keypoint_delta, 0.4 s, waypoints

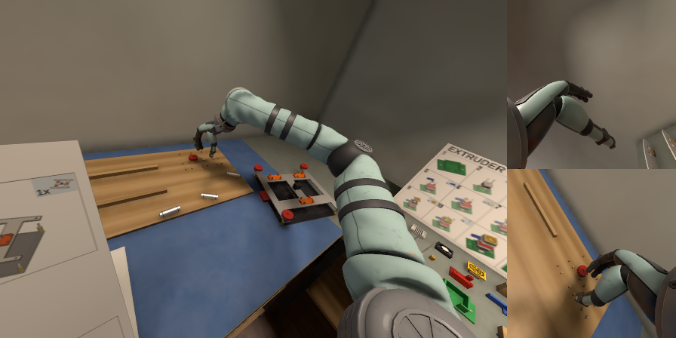R -88 298 480, 1 100 -2, -82 2 58, 40, tips 13 13 104, 20 65 105, 5 66 106. L -572 22 -83, -55 71 44, 55 70 -45, 79, tips 12 7 104, 18 -85 106, 3 -85 105. Base. Head -42 20. Camera 377, 14 56 81, 97 -23 0

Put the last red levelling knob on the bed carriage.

R454528529496502499504500509t499499500i500500500m500499500 L499500500503504497498498502t500500500i500500500m500501500
